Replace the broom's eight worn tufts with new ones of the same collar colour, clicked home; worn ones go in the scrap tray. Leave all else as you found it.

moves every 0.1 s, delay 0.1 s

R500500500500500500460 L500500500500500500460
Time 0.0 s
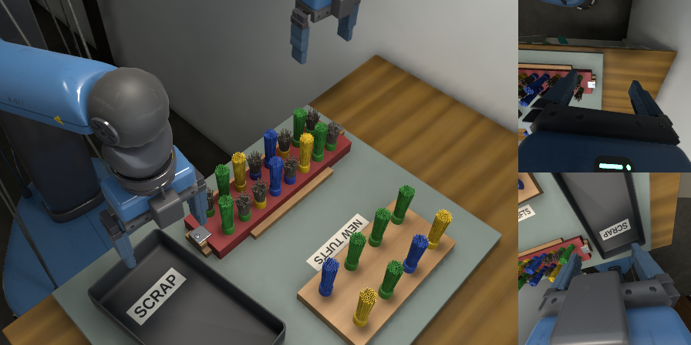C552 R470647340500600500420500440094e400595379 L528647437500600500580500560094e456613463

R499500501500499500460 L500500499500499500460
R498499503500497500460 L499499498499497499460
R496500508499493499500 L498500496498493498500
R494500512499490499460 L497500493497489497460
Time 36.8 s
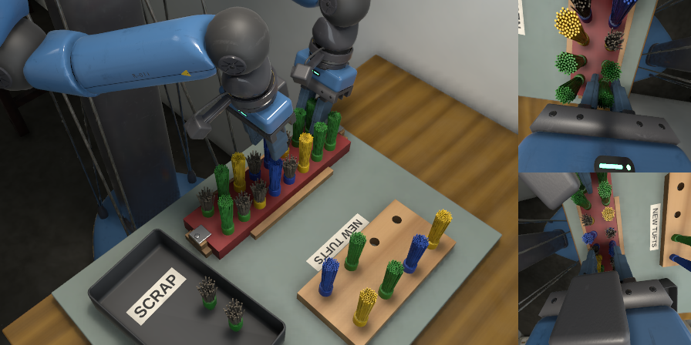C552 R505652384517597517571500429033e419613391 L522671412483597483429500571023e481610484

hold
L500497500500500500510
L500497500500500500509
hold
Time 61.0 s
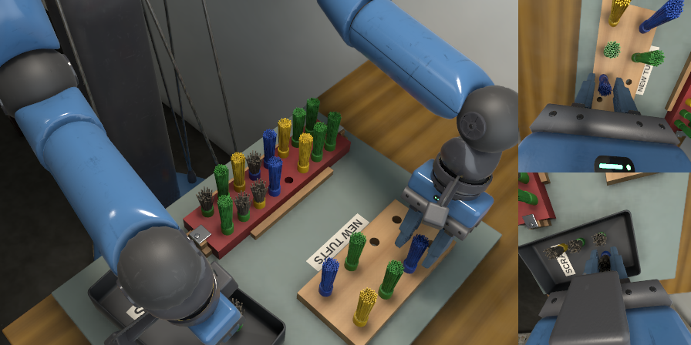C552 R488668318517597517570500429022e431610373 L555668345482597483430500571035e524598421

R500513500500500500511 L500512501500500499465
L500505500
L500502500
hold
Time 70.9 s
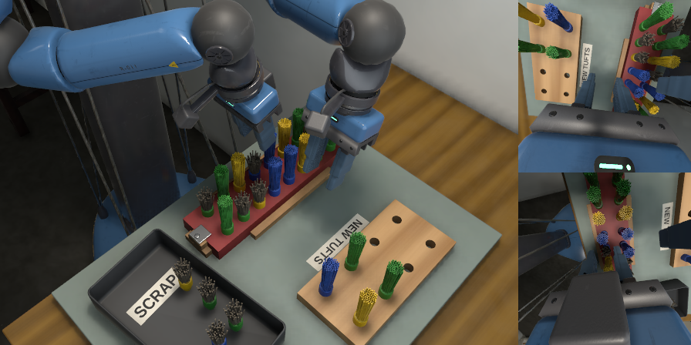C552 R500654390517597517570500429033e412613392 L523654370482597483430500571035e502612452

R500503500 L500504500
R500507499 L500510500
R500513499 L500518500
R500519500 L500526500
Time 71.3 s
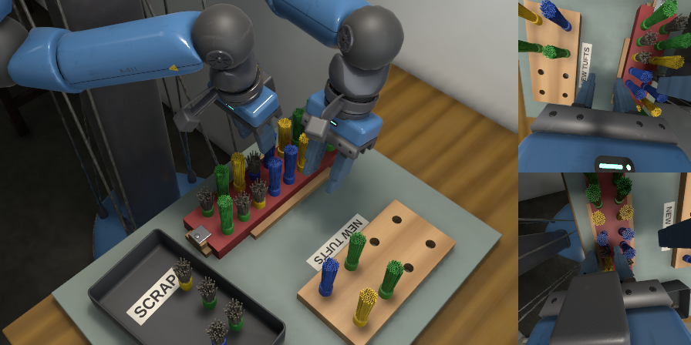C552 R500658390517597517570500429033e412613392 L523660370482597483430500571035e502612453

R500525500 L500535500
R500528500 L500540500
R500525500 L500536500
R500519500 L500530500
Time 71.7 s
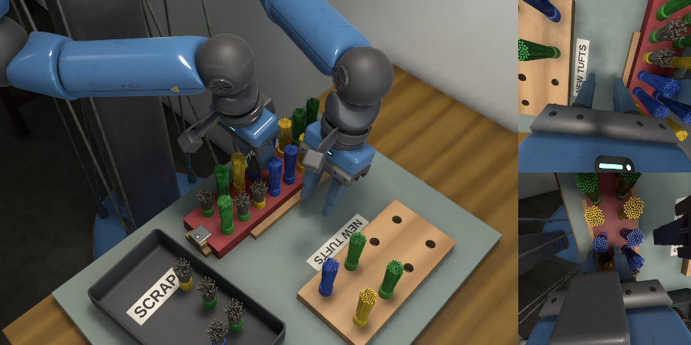C552 R500668390517597517570500429033e411613392 L523674370482597483430499571035e502612453

R499513500 L500520500
R499508500500500500467 L500512500
L500508500
L499508500
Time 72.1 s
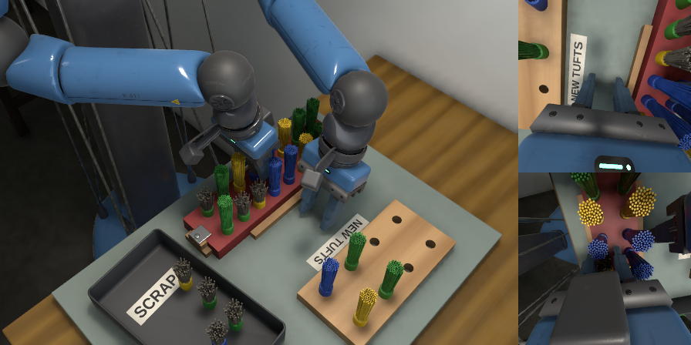C552 R500672390517597517570500429033e411613392 L523682370482597483430500571035e502612453

L499507500
R500500500 L499506500
L499508500
L499509500500500500500
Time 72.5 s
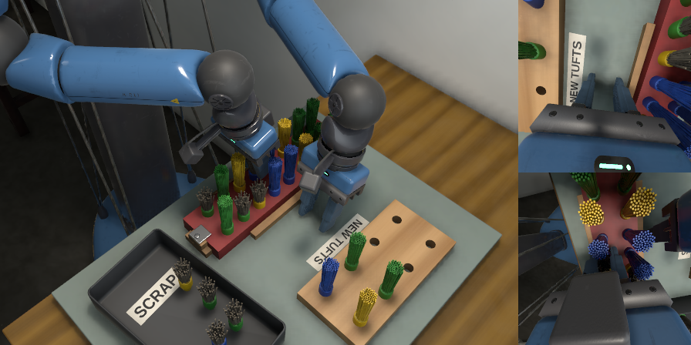C552 R500672390517597517570500429023e411613392 L523682370483597483430500571035e502612452

R500497500 L499510500
R500492500
R500488500
R501482500 L499509500
R501470500 L499506500
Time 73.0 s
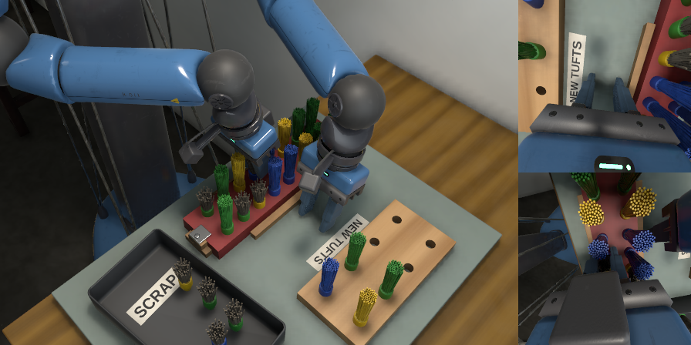C552 R500671390517597517570500429022e411613392 L523682370483597483430500571035e502612452

R499465499 L499501500
R500462499 L499490500
R499458497 L500477499
R492464490 L500463500
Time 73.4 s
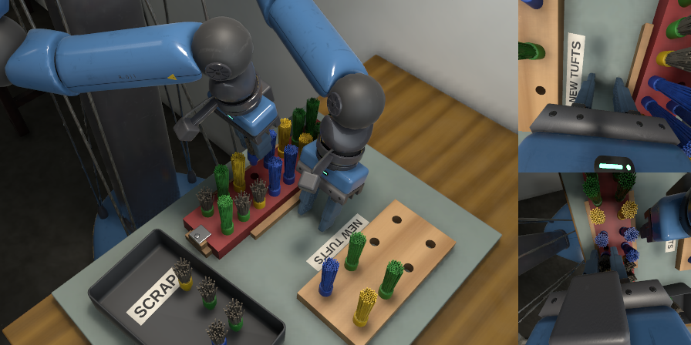C552 R499655390518597517570500429022e412613392 L523679370483597483430500571035e502612453

R482475480 L499453500
R473488469 L499451497
R467497461 L500455491
R465501457 L500467477
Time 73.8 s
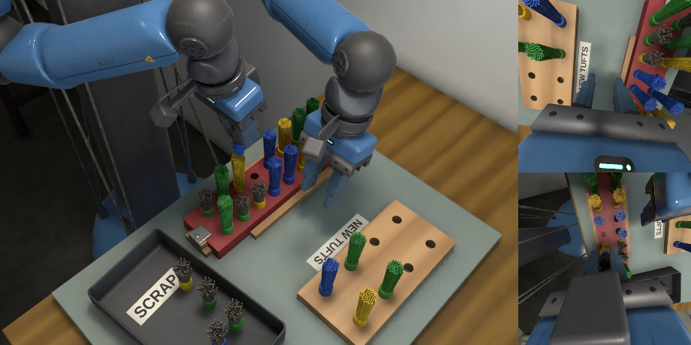C552 R491645379518597518570500429022e408613395 L523660369483597483430500571035e503612451

R465502457 L501481462
R466508458 L502492451
R467514459 L502498448
R470518463 L501501451
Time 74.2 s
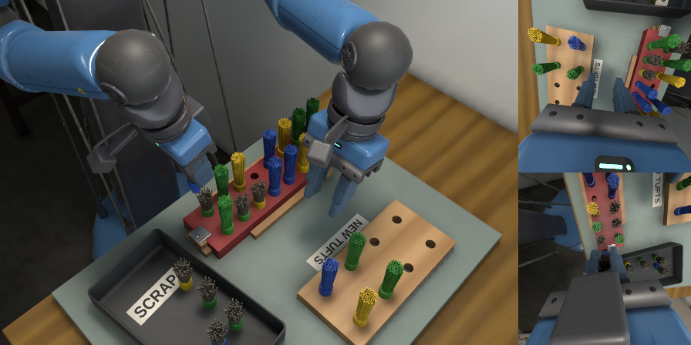C552 R475647361518597518570500429022e407612402 L523652352483597483430500571035e508607434

R474519469 L500504458
R482515479 L500506472
R489509487 L501507486
R495504494 L501505496
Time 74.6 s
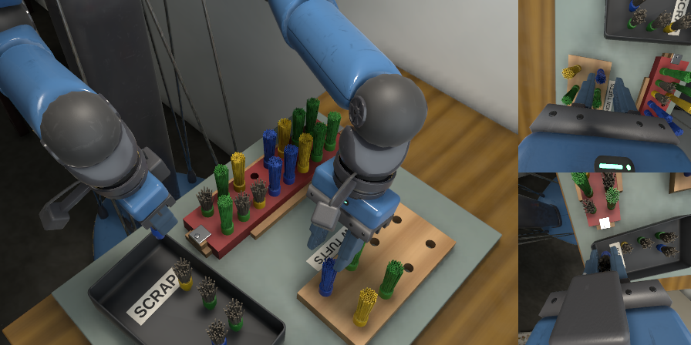C552 R465654349518597518570500429022e410612403 L523654336483597484430499571035e510602422

hold
L500500501
L500500500
hold
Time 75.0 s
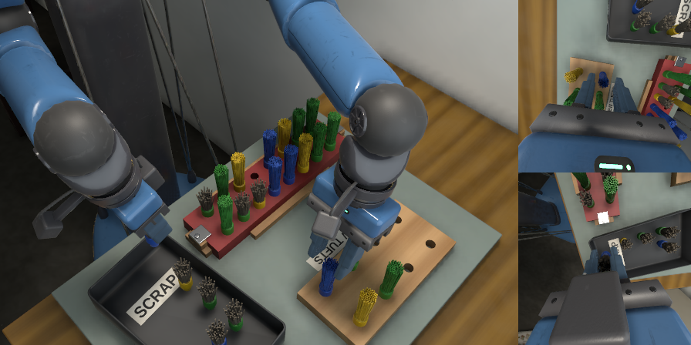C552 R465654349517597517570500429022e410612403 L523655336483597483430500571035e510602422

hold
hold
hold
R499505501 L500504500
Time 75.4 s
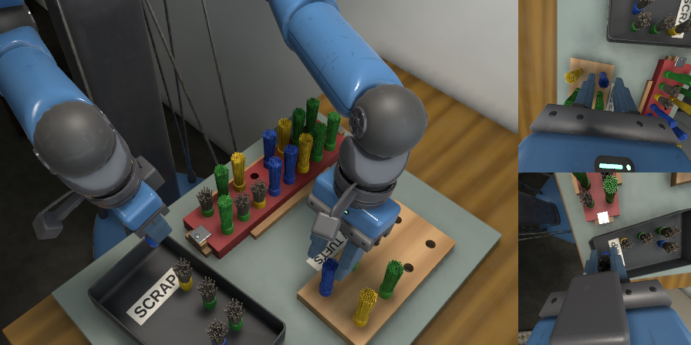C552 R465655349517597517570500429022e410612403 L523655335483597483430500571035e510602422

R499511500 L500509500
R500521500 L499518500
R500528500 L499525500
R500530500 L500528500
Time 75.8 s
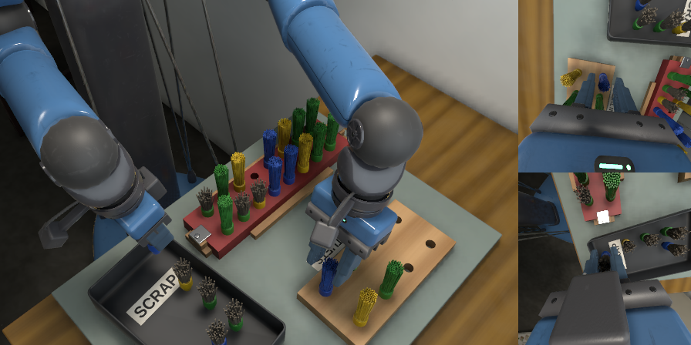C552 R465663349517597518570500429022e409612404 L523663335483597483430500571035e510602422

R500528500 L500526500
R500521500 L500520501
R500512500499500500511 L500512500500500500465
R500505500 L500506500
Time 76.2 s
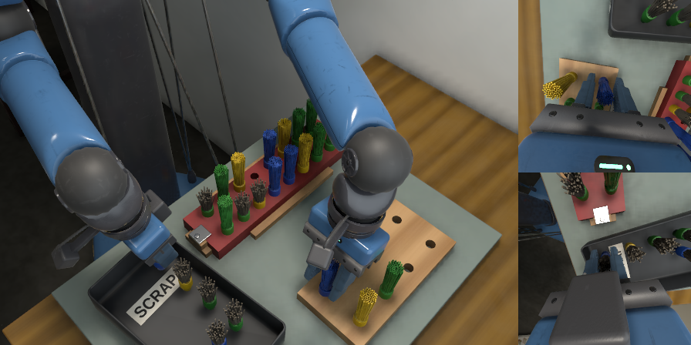C552 R465673349517597517570500429022e409612404 L523672335483597483430500571034e511601421

hold
hold
hold
hold
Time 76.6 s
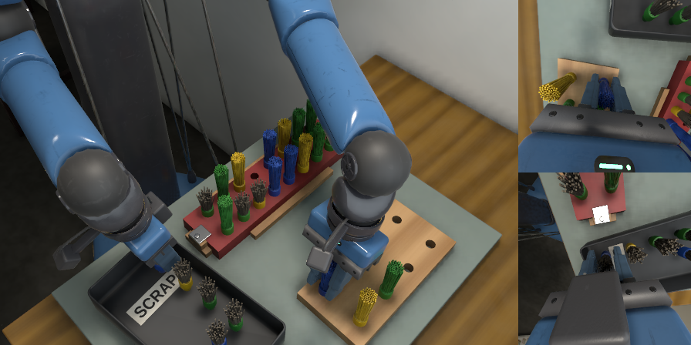C552 R465673349517597517570500429033e409612404 L523672335483597483430500571023e511601420

L500499500
R500499500 L500494500
R500497500 L500488500
R500493500 L500478501
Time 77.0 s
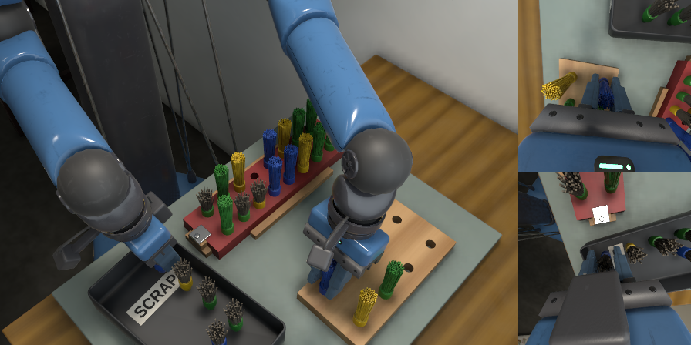C552 R465673349517597517570500429033e409612404 L523670335483597483430500571023e510601421

R499489500 L500467501
R499485501 L500456501
R500483501 L498451503
R501479501 L493459514
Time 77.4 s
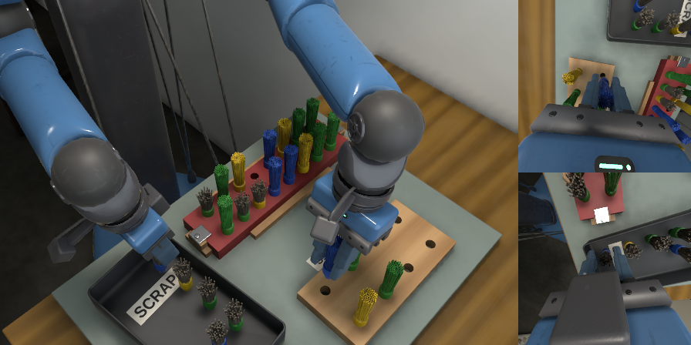C552 R464666349517597517570500429033e409612405 L523652336483597483430500571023e510602422

R501476501 L486472526500500500500
R504476503 L479486538
R507477506 L475495547
R510481509 L473500551
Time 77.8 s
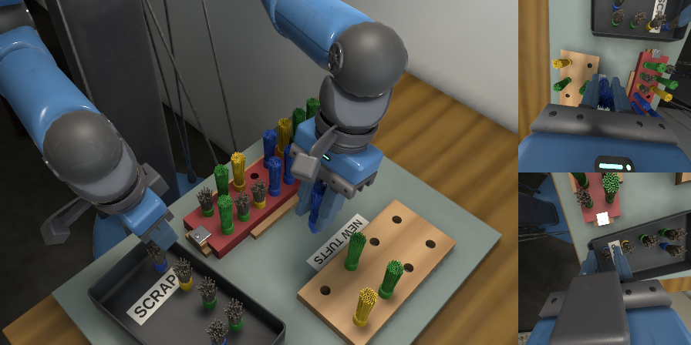C552 R467655350517597516570500429033e409612403 L514644354483597482430501571023e505608436

R514486510 L473501551
R516492511 L473501551
R517496512 L474501549
R517499513 L476501546
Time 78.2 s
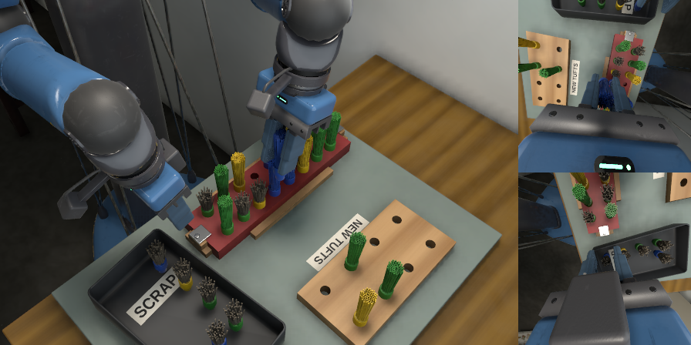C552 R473652355517597516570500429033e408612401 L504644373483597482430501571023e499613458

R515500512 L479501541
R512500509 L485501529
R509500507 L491501517
R506500504 L495501508
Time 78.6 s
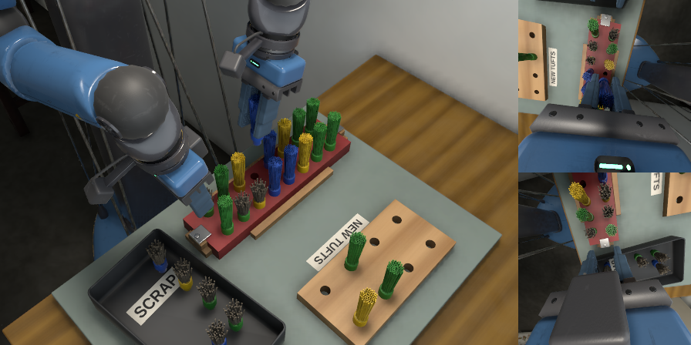C552 R478652359517597516570500429033e408612399 L497644387483597483430500571023e496613472

R504500501
R502500500
hold
L500499500
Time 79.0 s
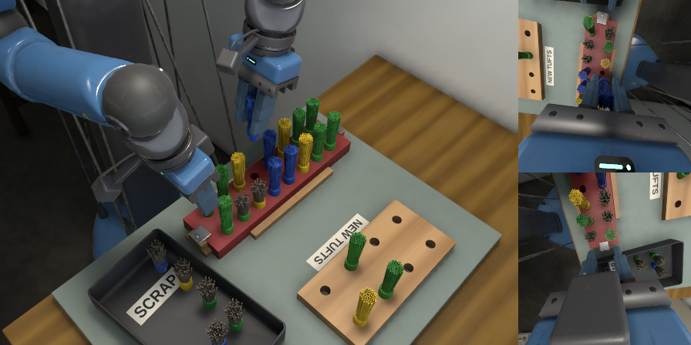C552 R480652359517597517570500429033e409612399 L497644387483597483430500571023e496613473

hold
hold
hold
L500505500
L500512500
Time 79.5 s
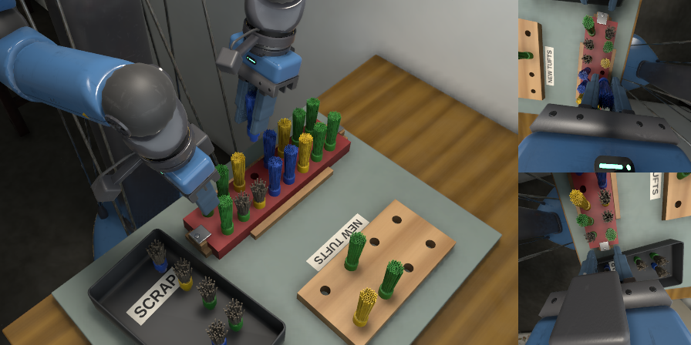C552 R480652359517597517570500429033e409612399 L497646387483597483430500571023e496613473

L500523500
L500533500
L500537500
L500536501
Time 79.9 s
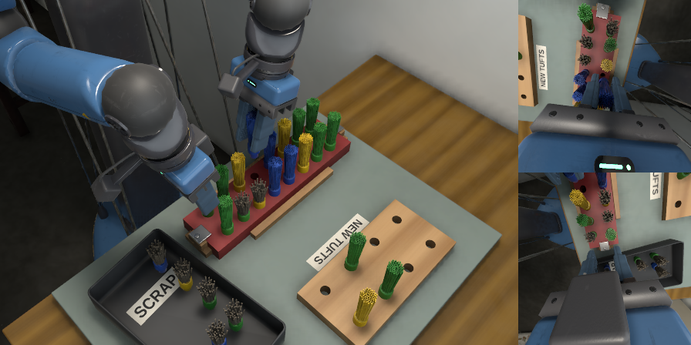C552 R479652360517597517570500429033e409612399 L497658387483597483430500571023e496612475

L500528501
L500518500
L500511500
L500508500
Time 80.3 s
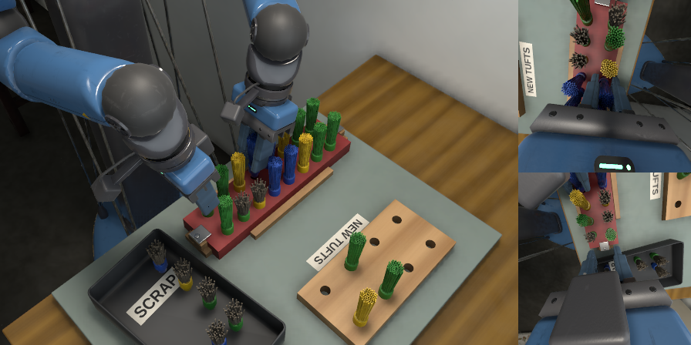C552 R480652359517597517570500429033e409612399 L497668387483597483430500571023e495612477

L500504500
L500501500
hold
hold
L500503500
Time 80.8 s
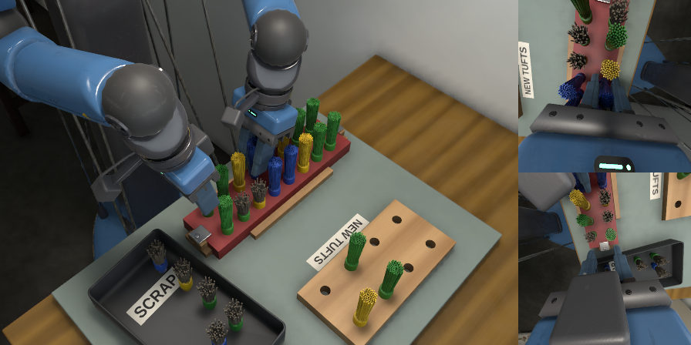C552 R480652359517597517570500429033e409612399 L497669387483597483430500571023e495612477

L500507500
L500508500
L499508500
L499511500
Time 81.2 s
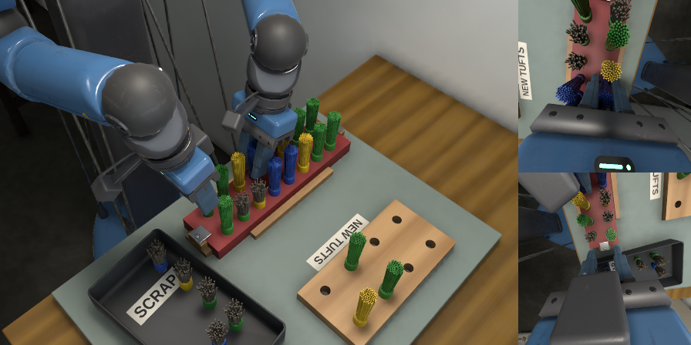C552 R479652360517597517570500429033e409612399 L497671387483597482430500571023e495612476

L499514500
R501500499
hold
hold
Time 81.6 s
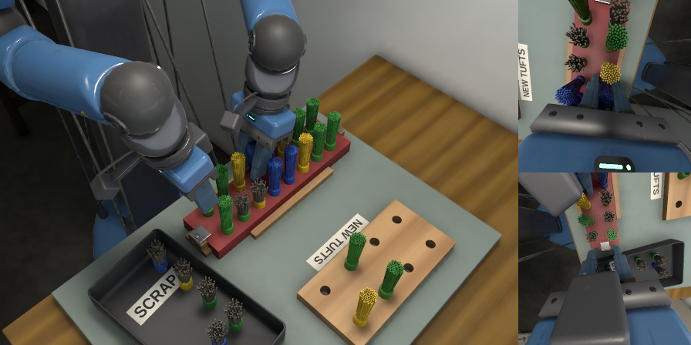C552 R479652360517597517570500429033e409612399 L496671387483597482430501571023e496612476

L501514502
hold
L501515502
L501516502
hold
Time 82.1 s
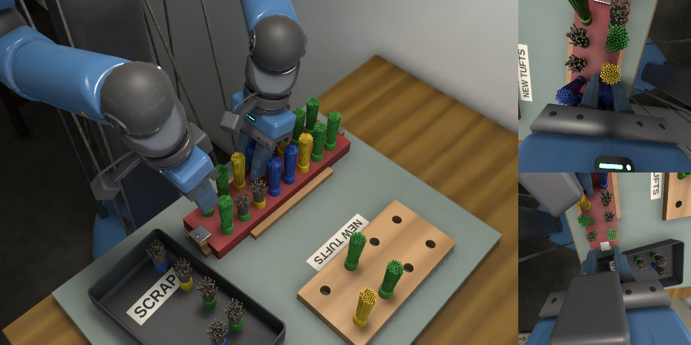C552 R479652360517597517570500429033e409612399 L497671387483597482430501571023e495612477

hold
hold
L501507502
L501500502
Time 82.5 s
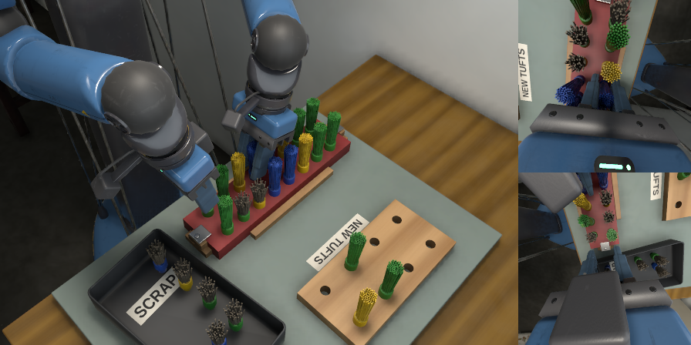C552 R479652360517597517570500429033e409612399 L497671387482597481430501571023e495612477

L501498502
hold
hold
hold
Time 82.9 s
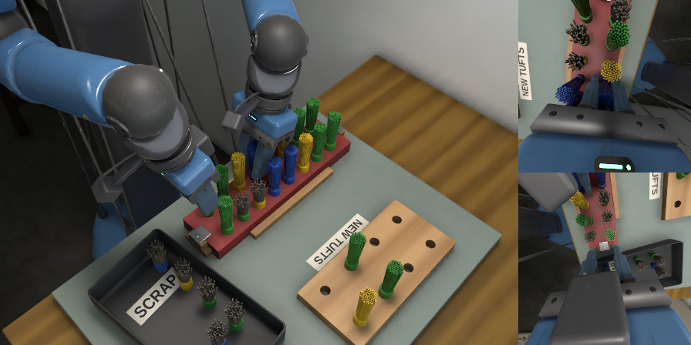C552 R480652359517597517570500429033e409613399 L497671387483597482430501571023e495612477

L500500501500500500500
hold
hold
hold
L500500500
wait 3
L500500501500500500510
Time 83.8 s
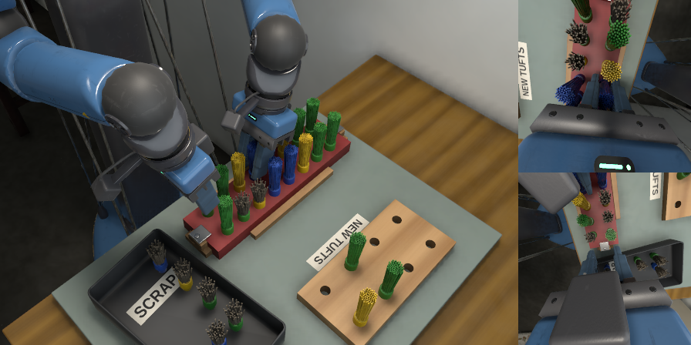C552 R480652360517597517570500429033e409612399 L497671387483597482430501571023e495612477

hold
hold
hold
hold
L500495500
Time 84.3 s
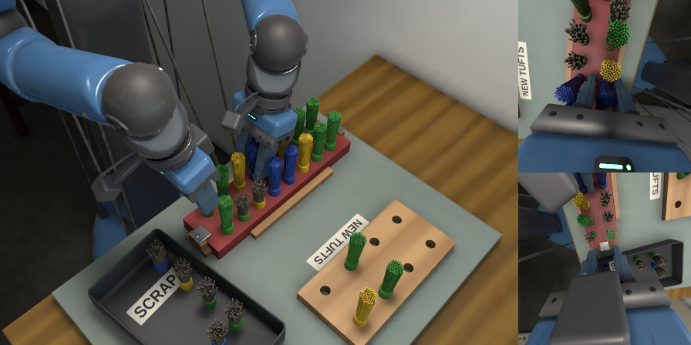C552 R480652360517597517570500429033e409612399 L497671387483597482430501571033e495612477

L500489500501500500500
L500478500
L500467499
R502500502 L503464498
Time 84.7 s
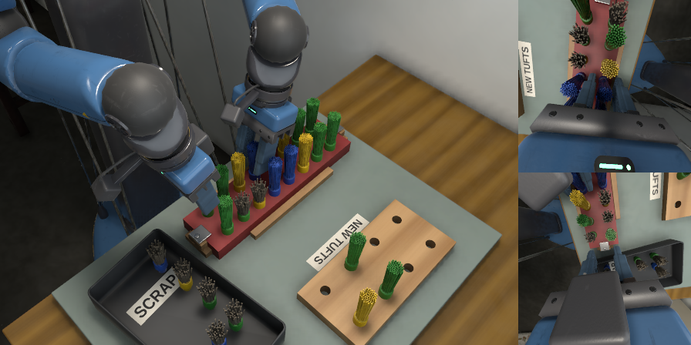C552 R480652359517597517570500429033e409612399 L497664387483597483430500571033e496612476

R506499505 L508467497
R512499509 L520477493
R520499514 L535488487
R527498520 L546495483
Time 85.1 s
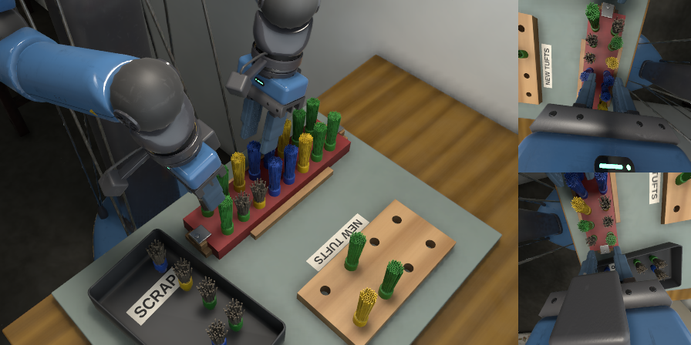C552 R483652363517597517570500429033e410613396 L503651385483597483430500571033e496613469

R533498524 L551498481
R533500524 L549501482
R529502521 L544504484
R520503515 L533506489
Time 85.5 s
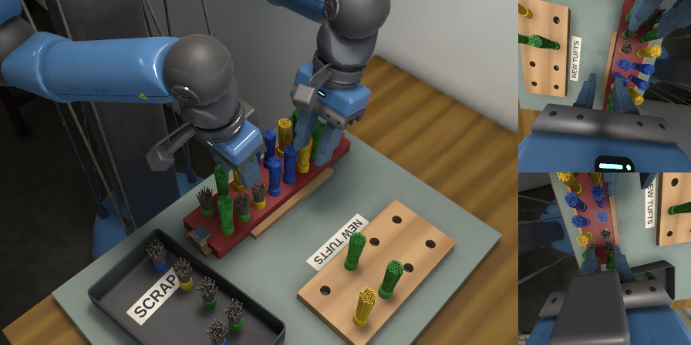C552 R497652372517597516570500429033e416613392 L525651377482597483430500571033e502613455

R510505509 L519507494
R504505504 L508506497
hold
hold
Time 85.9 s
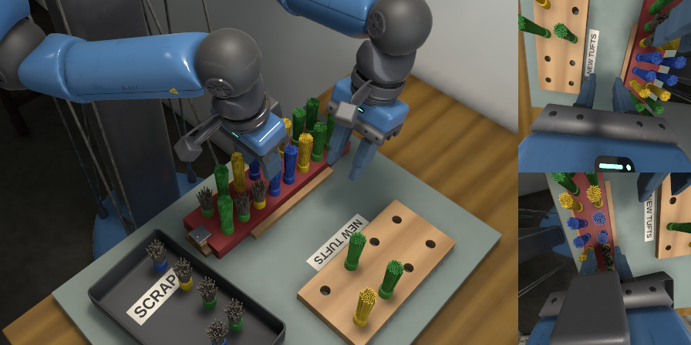C552 R502654376517597517570500429033e418613391 L532654374483597483430500571033e504612452

hold
hold
R500503500 L500504500
R500507499 L500509500
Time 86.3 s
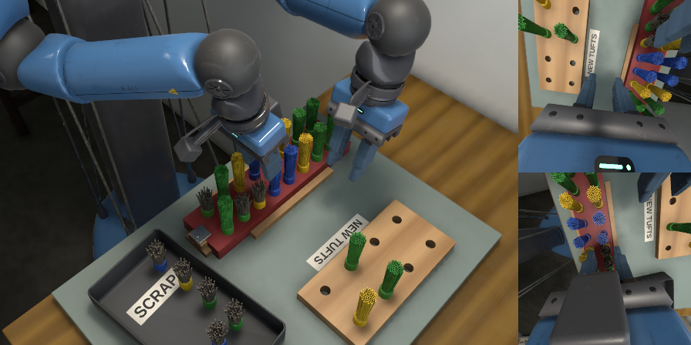C552 R502654376517597517570500429033e418613391 L532654374483597483430500571033e504612453

R499513499 L499518501
R499519499 L500527501
R499525500 L500535500
R500527500 L500539500
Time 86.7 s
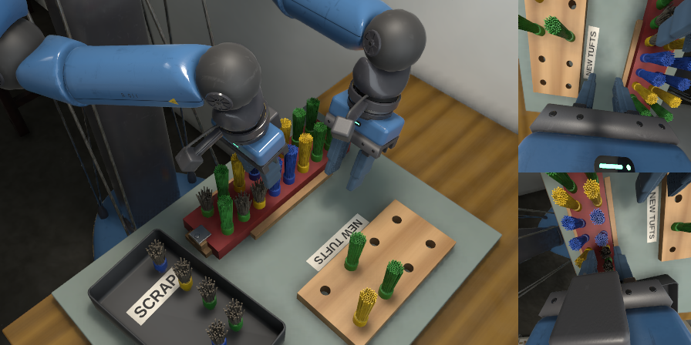C552 R501661375517597517570500429033e416613392 L532664374483597483430500571033e503612454

R500524500 L500536500
R500519500 L500530500
R500513500 L500521500
R500508500500500500467 L500513501
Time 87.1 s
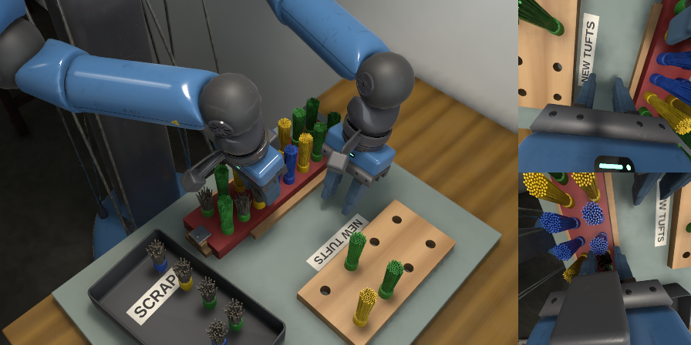C552 R502671375517597517570500429033e416613392 L532679374483597483430500571033e503612453

R500504500 L500508500
L500507500
L500506500
L499505500
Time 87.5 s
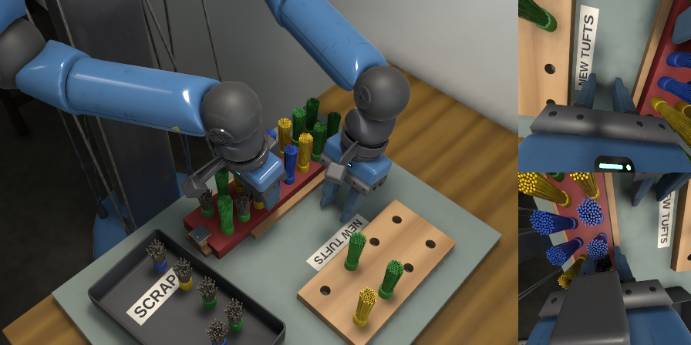C552 R501672375517597517570500429025e416613392 L532682374483597483430500571033e504612453

L499507500
R500499500 L499508500
R500496500
R500492500
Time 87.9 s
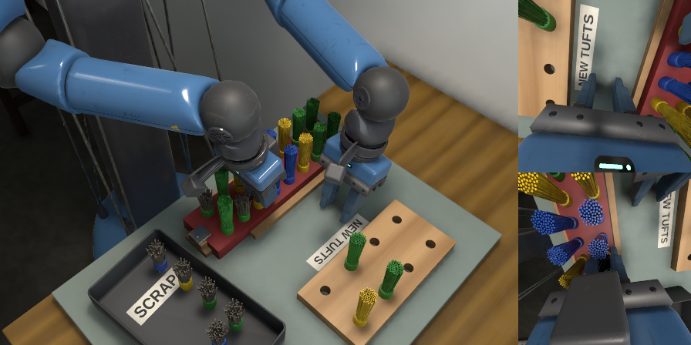C552 R501672375517597517570500429022e416613392 L532682374483597483430500571033e504612453

R500487500
R500481500
R501469500 L499504500
R500467499 L499498500
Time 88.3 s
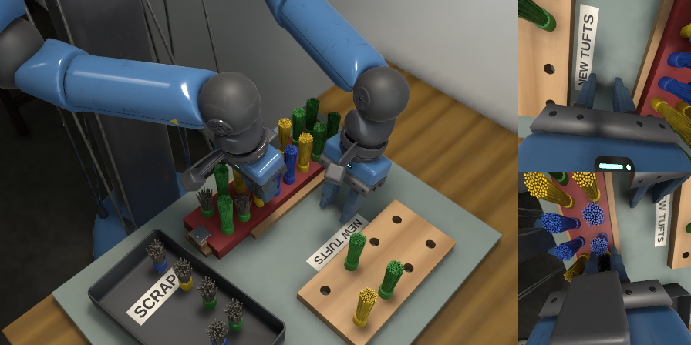C552 R501663376517597517570500429022e416613392 L532682374483597484430500571033e504612453

R501463499 L499486499
R500458497 L500472499
R494464487 L500459500
R488476476 L500451500
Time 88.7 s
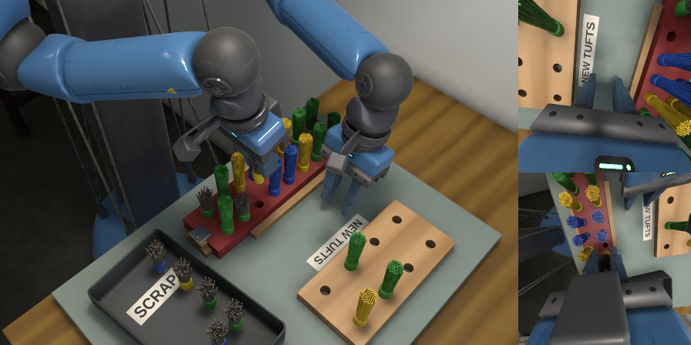C552 R501649373517597517570500429022e419613391 L532671374483597483430500571033e503612454

R482488464 L500451495
R478496454 L500458487
R478502450 L502473471
R478506449 L503486455
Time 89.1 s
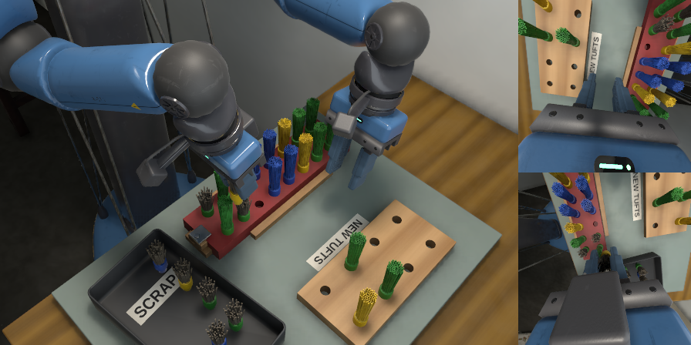C552 R490646352517597517571500429022e420613390 L532653365483597483430500571033e506611447

R478511450 L504494447
R479516452 L504498445
R480517457 L503499445
R482515463 L503500447
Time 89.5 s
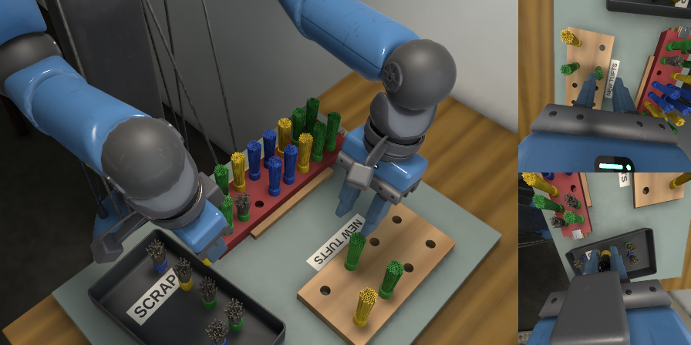C552 R481652332517597518570500429022e423613385 L534652341483597484430499571033e513604427

R488510473 L503501450
R493506484 L503503457
R497503493 L502506471
L502508485
